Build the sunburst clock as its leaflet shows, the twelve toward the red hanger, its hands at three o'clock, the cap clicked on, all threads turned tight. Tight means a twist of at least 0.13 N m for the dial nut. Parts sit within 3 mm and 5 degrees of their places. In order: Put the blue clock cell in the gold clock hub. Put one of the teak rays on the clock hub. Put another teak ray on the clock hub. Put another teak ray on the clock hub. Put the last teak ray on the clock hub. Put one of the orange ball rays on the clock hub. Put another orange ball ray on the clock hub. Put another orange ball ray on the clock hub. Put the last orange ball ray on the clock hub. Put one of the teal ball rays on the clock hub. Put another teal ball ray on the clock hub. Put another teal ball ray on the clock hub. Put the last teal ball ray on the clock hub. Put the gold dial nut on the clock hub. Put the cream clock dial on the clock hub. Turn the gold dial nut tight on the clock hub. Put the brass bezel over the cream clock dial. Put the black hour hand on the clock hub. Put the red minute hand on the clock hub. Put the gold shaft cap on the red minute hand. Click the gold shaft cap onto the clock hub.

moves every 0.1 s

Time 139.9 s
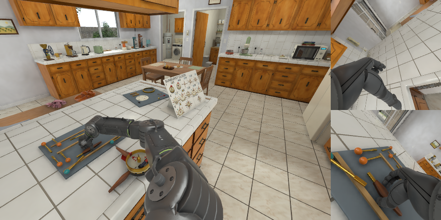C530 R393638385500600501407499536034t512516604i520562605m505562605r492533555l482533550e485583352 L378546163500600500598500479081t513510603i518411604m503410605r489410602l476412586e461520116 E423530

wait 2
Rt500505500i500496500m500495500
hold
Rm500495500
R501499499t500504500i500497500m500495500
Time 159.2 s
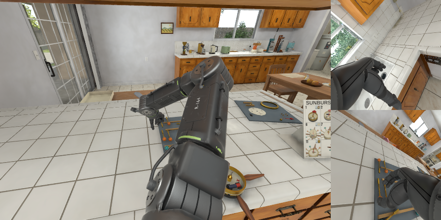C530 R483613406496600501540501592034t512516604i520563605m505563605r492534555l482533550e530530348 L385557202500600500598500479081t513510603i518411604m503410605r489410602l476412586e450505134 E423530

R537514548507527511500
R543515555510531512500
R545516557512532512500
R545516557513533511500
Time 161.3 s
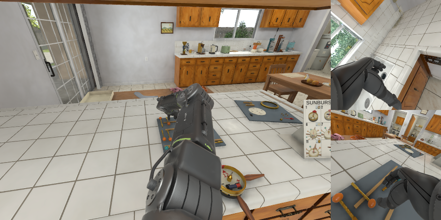C530 R507626443484593534590500543035t512516604i520563605m505563605r492534555l482533550e521552356 L385557202500600500598500479081t513510603i518411604m503410605r489410602l476412586e450505134 E423530

R482528498500503500500
R488526501
R493522504
R497514503
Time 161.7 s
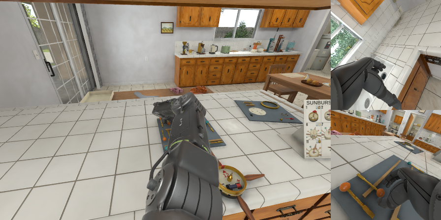C530 R502635443485593534592500540035t512516604i520563605m505563605r492534555l482533550e517561357 L385557202500600500598500479081t513510603i518411604m503410605r489410602l476412586e450505134 E423530

hold
hold
hold
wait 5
R500498499
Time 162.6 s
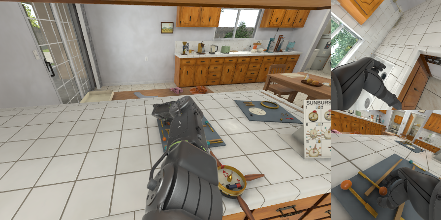C530 R502637444485593534592500540035t512516604i520563605m505563605r492534555l482533550e515563357 L385557202500600500598500479081t513510603i518411604m503410605r489410602l476412586e450505134 E423530

hold
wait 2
Rt501505500i500496500m500495500
hold
Ri500496500m500495500
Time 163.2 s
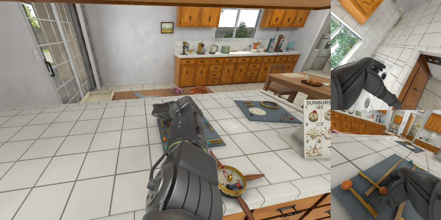C530 R501637444485593534592500540027t513520604i520560605m505559605r492534555l482533550e515563357 L385557202500600500598500479081t513510603i518411604m503410605r489410602l476412586e450505134 E423530

Rt500503500i500496500m500495500
Rt500503500i500496500m500495500
Rt500503500i500496500m500495500
Rt500503500i500496500m500495499
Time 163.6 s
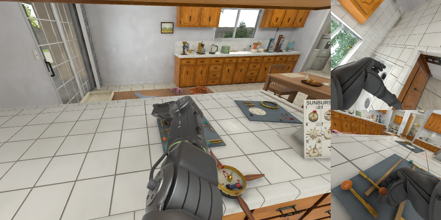C530 R501637444485593534592500540020t513522604i520556605m505554606r492534555l482533550e515563357 L385557202500600500598500479081t513510603i518411604m503410605r489410602l476412586e450505134 E423530

Rt500504500i500496500m500494499
Rt500499500i500496500m500500499
Ri500496500
Ri500496500m500501500
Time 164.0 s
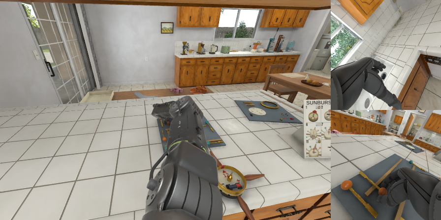C530 R501637444485593534592500540019t513521605i520552605m505553605r492534555l482533550e515563357 L385557202500600500598500479081t513510603i518411604m503410605r489410602l476412586e450505134 E423530

Rt500505499i500499500m500498500
Rt501511498i500498499m500496499r500500498l501500498
hold
Ri499497498m500496498r500500497
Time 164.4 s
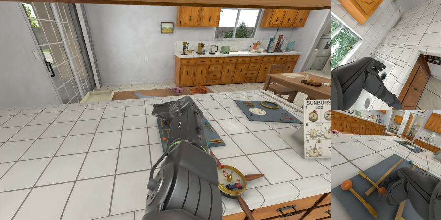C530 R501637444485593534592500540016t513524604i520552605m505553605r492534554l482533549e515563357 L385557202500600500598500479081t513510603i518411604m503410605r489410602l476412586e450505134 E423530

Rt501510498i499495499m500495498l501500498
Rt501512497i499494498m500494497r500500498
Rm500494498r500500498l500500498
Ri499493498m500493498r500500498l500500498
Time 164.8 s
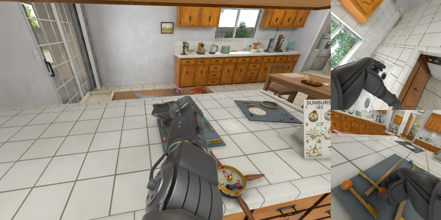C530 R501637444485593534592500540015t513524604i520551605m505552605r492534551l483533547e515563357 L385557202500600500598500479081t513510603i518411604m503410605r489410602l476412586e450505134 E423530

Rr500500498
Rr500500498l501499499
Rl501499500
R501499499t501513496
hold
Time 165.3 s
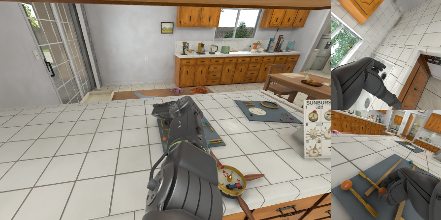C530 R501637444485593534592500540015t513524604i520551605m506552605r492533550l483532545e515563357 L385557202500600500598500479081t513510603i518411604m503410605r489410602l476412586e450505134 E423530

hold
Rm499493497
hold
hold
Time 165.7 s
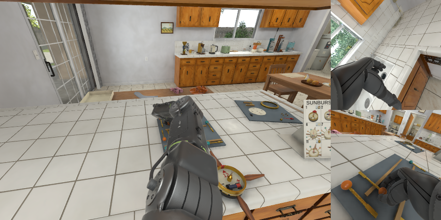C530 R501637444485593534592500540015t513524604i520551605m505552605r492533550l483532546e515563357 L385557202500600500598500479081t513510603i518411604m503410605r489410602l476412586e450505134 E423530

hold
hold
R501489499
R501478499
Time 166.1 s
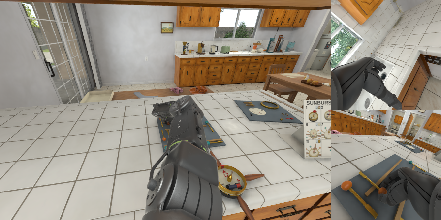C530 R501635444485593534591500540015t513524604i520551605m505552605r492533550l483532546e516563357 L385557202500600500598500479081t513510603i518411604m503410605r489410602l476412586e450505134 E423530

R506463498
R513453496
R524447493
R534445490
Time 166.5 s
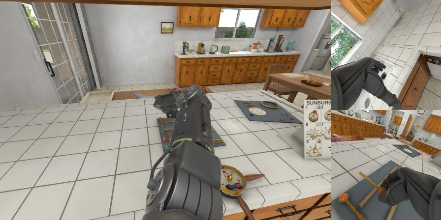C530 R506621443485593535592500540015t513524604i520551605m505552605r492533550l483532546e521553356 L385557202500600500598500479081t513510603i518411604m503410605r489410602l476412586e450505134 E423530

R541444489
R544444489
R544445489
R542448489
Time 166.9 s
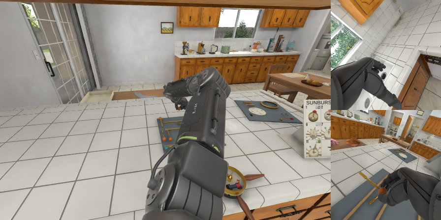C530 R519603440485593535591500540015t513524604i520551605m505552605r492533550l483532546e530537350 L385557202500600500598500479081t513510603i518411604m503410605r489410602l476412586e450505134 E423530

R536456490
R528466492
R517479495
R509489497
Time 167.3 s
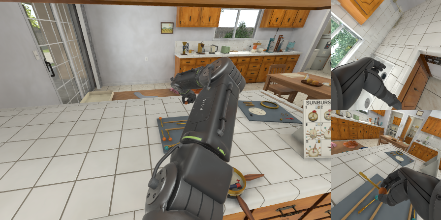C530 R527593439485593534591500540015t513524604i520551605m505552605r492533550l483532546e536530345 L385557202500600500598500479081t513510603i518411604m503410605r489410602l476412586e450505134 E423530

hold
hold
hold
hold
hold
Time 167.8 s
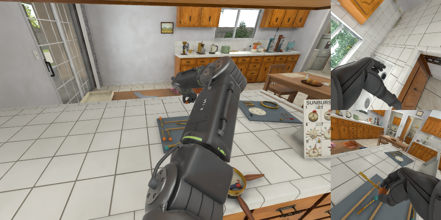C530 R528592438485593534592500540015t513524604i520551605m505552605r492533550l483532546e536529345 L385557202500600500598500479081t513510603i518411604m503410605r489410602l476412586e450505134 E423530

B499500498
B497501490
B493503479
B489505467
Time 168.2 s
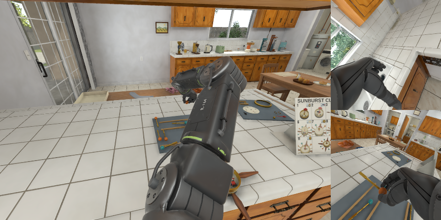C530 R528592438485593534592499540015t513524604i520551605m505552605r492533550l483532546e535529345 L385557202501600500598499479081t513510603i518411604m503410605r489410602l476412586e452505133 E423530

B486506456
B483507446
B481509438
B479510432
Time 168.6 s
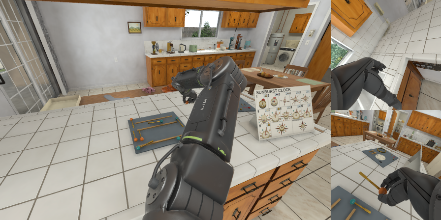C530 R528592438485593534592500540015t513524604i520551605m505552605r492533550l483532546e532529346 L385557202500600500598500479081t513510603i518411604m503410605r489410602l476412586e451505132 E423530

B477511427
B476511424
B476512422
B476512422
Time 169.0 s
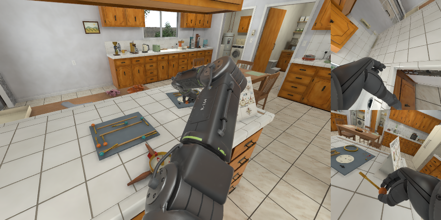C530 R528592438485593534592500540015t513524604i520551605m505552605r492533550l483532546e531529346 L385557202500600500598500479081t513510603i518411604m503410605r489410602l476412586e451505132 E423530

B476511424
B478510429
B480510434
B481509441
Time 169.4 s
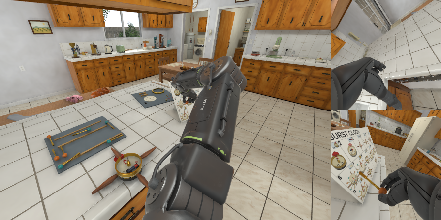C530 R528592438485593534591500540015t513524604i520551605m505552605r492533550l483532546e532529346 L385557202500600500598500479081t513510603i518411604m503410605r489410602l476412586e451505133 E423530

B484507450
B487505460
B491504471
B494503482
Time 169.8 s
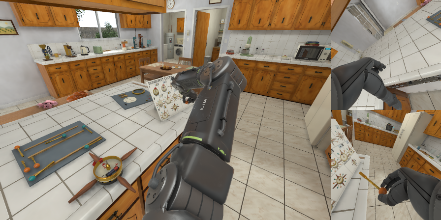C530 R528592438485593534591500540015t513524604i520551605m505552605r492533550l483532546e534529345 L385557202500600500598500479081t513510603i518411604m503410605r489410602l476412586e449505134 E423530

hold
hold
hold
hold
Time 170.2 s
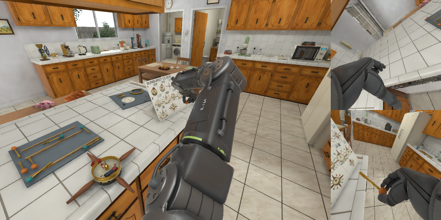C530 R528592438485593534592500540015t513524604i520551605m505552605r492533550l483532546e536529345 L385557202500600500598500479081t513510603i518411604m503410605r489410602l476412586e450505134 E423530

hold
hold
hold
hold
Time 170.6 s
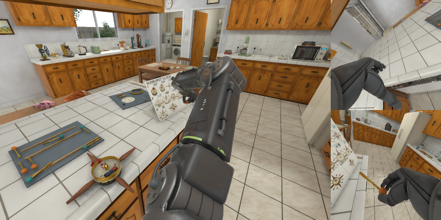C530 R528592438485593534592500540015t513524604i520551605m505552605r492533550l483532546e536529345 L385557202500600500598500479081t513510603i518411604m503410605r489410602l476412586e450505134 E423530

R499499497500499500500
R494503491500493501500
R486508482501486502500
R477513470500477503500
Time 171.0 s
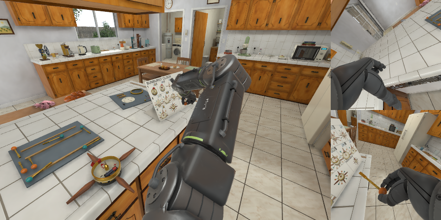C530 R525594435481592533587500549015t513524604i520551605m505552605r492533550l483532546e538528343 L385557202500600500598500479081t513510603i518411604m503410605r489410602l476412586e450505134 E423530

R470517460500470504500
R465520455499465505500
R463522453499463505500
R462522452498462505500
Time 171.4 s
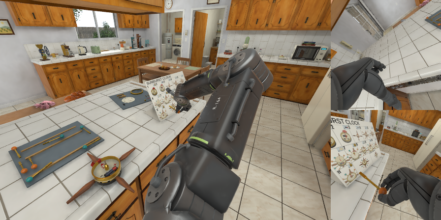C530 R513601422467591523563504578015t513524604i520551605m505552605r492533550l483532546e545524336 L385557202500600500598500479081t513510603i518411604m503410605r489410602l476412586e450505134 E423530

R461522453498462505500
R460522453497462505500
R460522453497462505500
R460522453497462505500
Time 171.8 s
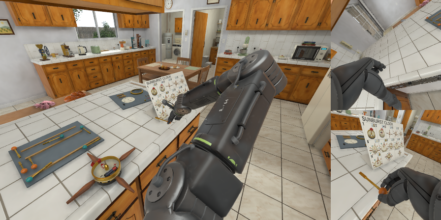C530 R500608406456590503525509596015t513524604i520551605m505552605r492533550l483532546e550524332 L385557202500600500598500479081t513510603i518411604m503410605r489410602l476412586e450505134 E423530

R460522453496462504500
R459522454496462503500
R458522455496462503500
R458523454496462503500
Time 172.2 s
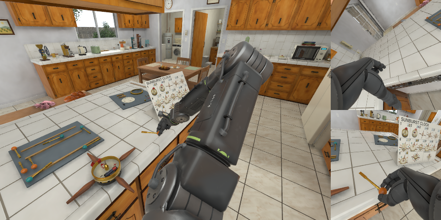C530 R488614393456589484488512599015t513524604i520551605m505552605r492533550l483532546e542520336 L385557202500600500598500479081t513510603i518411604m503410605r489410602l476412586e450505134 E423530

R459523454495462502500
R462522457494462502500
R466522461494464501500
R470527467496472501500
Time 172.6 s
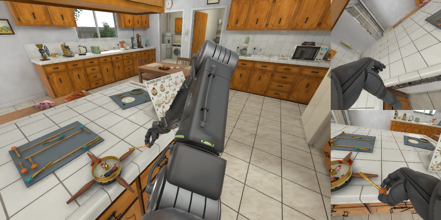C530 R476622378466586462449517584015t513524604i520551605m505552605r492533550l483532546e527519343 L385557202500600500598500479081t513510603i518411604m503410605r489410602l476412586e450505134 E423530

R475532473497483500500
R482533482499492500500
R488531488
R493521494
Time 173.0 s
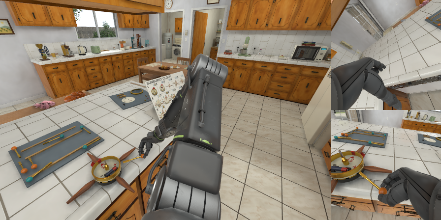C530 R469632371472585456437519575015t513524604i520551605m505552605r492533550l483532546e525528348 L385557202500600500598500479081t513510603i518411604m503410605r489410602l476412586e450505134 E423530

R497511496
hold
hold
hold
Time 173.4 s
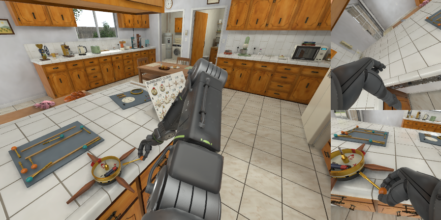C530 R468635370473585456437519575015t513524604i520551605m505552605r492533550l483532546e526531350 L385557202500600500598500479081t513510603i518411604m503410605r489410602l476412586e450505134 E423530

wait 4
R502499499
hold
hold
hold
R499499498500499501500
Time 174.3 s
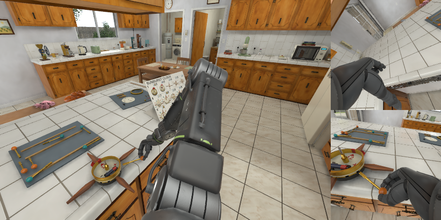C530 R469635370473585456437519575015t513524604i520551605m505552605r492533550l483532546e526531350 L385557202500600500598500479081t513510603i518411604m503410605r489410602l476412586e450505134 E423530

R497500497499498501500
R495500496
R495499496
hold
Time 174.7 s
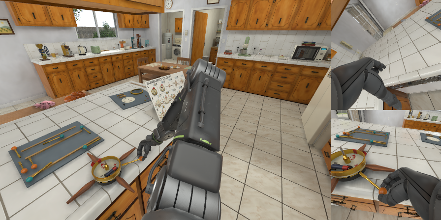C530 R467635370473585455435519574015t513524604i520551605m505552605r492533550l483532546e525531350 L385557202500600500598500479081t513510603i518411604m503410605r489410602l476412586e450505134 E423530

hold
R500499498
hold
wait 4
R499499498
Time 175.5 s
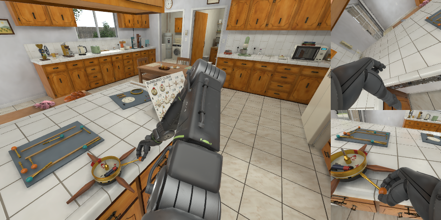C530 R467635369473585454435519574015t513524604i520551605m505552605r492533550l483532546e525531350 L385557202500600500598500479081t513510603i518411604m503410605r489410602l476412586e450505134 E423530

R497499497
R496499497
R495499496
R494499495
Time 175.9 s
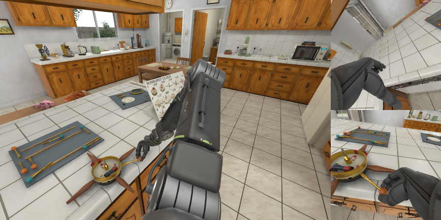C530 R466635369473585455436519574015t512524604i520550605m505552605r492533550l483532546e525531350 L385557202500600500598500479081t513510603i518411604m503410605r489410602l476412586e450505134 E423530

R493499495
R502499499
hold
R505499501
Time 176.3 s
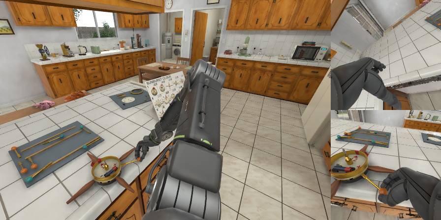C530 R465635368473585454435519574015t513524604i520550605m505552605r492533550l483532546e525531350 L385557202500600500598500479081t513510603i518411604m503410605r489410602l476412586e450505134 E423530

hold
hold
hold
R504499501t501512496
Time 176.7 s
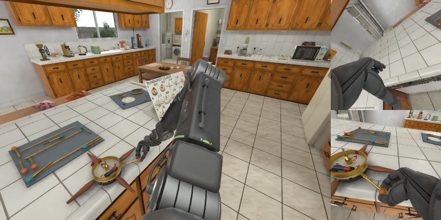C530 R466635369473585454435519574015t513524604i520550605m505552605r492533550l483532546e525531350 L385557202500600500598500479081t513510603i518411604m503410605r489410602l476412586e450505134 E423530

R507499502
R509499503
R509499503
R507499501
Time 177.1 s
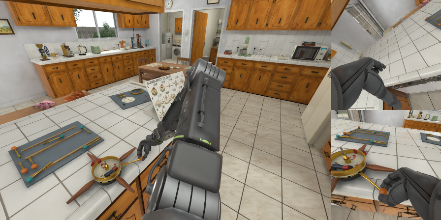C530 R468635370473585454435519574015t512524604i520550605m505552605r492533550l483532546e525531350 L385557202500600500598500479081t513510603i518411604m503410605r489410602l476412586e450505134 E423530

R504499500
hold
hold
hold
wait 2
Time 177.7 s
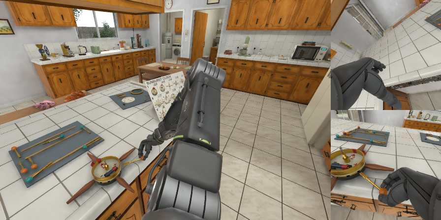C530 R469635370473585454435519574015t512524604i520550605m505552605r492533550l483532546e525531350 L385557202500600500598500479081t513510603i518411604m503410605r489410602l476412586e450505134 E423530

R500499500496499499500
R498499500493499498500
R497500500490499497500
R496500499490499497500
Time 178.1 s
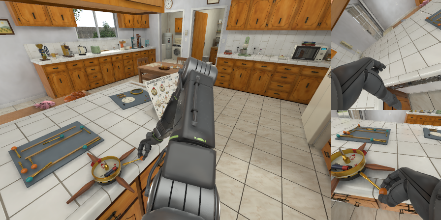C530 R468635370475582448435526572015t512524604i520550605m505552605r492533550l483532546e519530351 L385557202500600500598500479081t513510603i518411604m503410605r489410602l476412586e450505134 E423530

R498500499492499498500
hold
hold
hold
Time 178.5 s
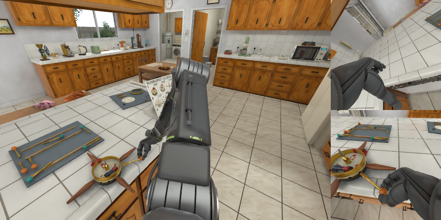C530 R468635370477579443435531570015t512524604i520550605m505552605r492533550l483532546e515529352 L385557202500600500598500479081t513510603i518411604m503410605r489410602l476412586e450505134 E423530

hold
hold
hold
R499499497
R498499496
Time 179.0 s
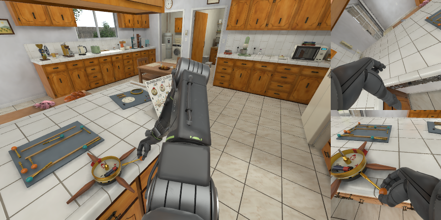C530 R467635370477579443435531570015t512524604i520550605m505552605r492533550l483532546e515529352 L385557202500600500598500479081t513510603i518411604m503410605r489410602l476412586e450505134 E423530

R496499496
R496499497
hold
hold
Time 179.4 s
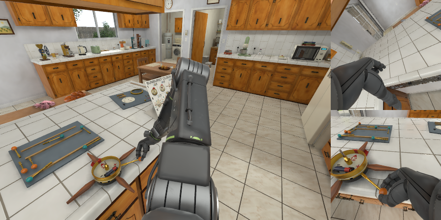C530 R466635369477579443435531570015t512524604i520550605m505552605r492533550l483532546e515529352 L385557202500600500598500479081t513510603i518411604m503410605r489410602l476412586e450505134 E423530

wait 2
R500499498
R498499497
R496499497
R495499496
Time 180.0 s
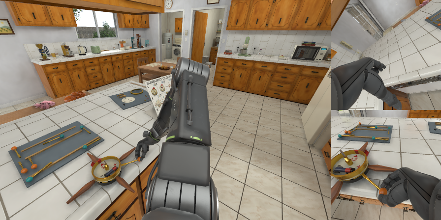C530 R465635369477579443435531570015t512524604i520550605m505552605r492533550l483532546e514530352 L385557202500600500598500479081t513510603i518411604m503410605r489410602l476412586e450505134 E423530

R495499496
R495499496
R495499496
R495499496
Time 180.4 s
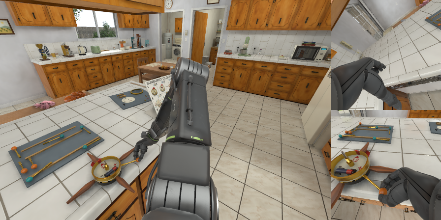C530 R463635368477579443435531570015t512524604i520550605m505552605r492533550l483532546e514530352 L385557202500600500598500479081t513510603i518411604m503410605r489410602l476412586e450505134 E423530

R495499496
R495499496
R495498496
R494498496
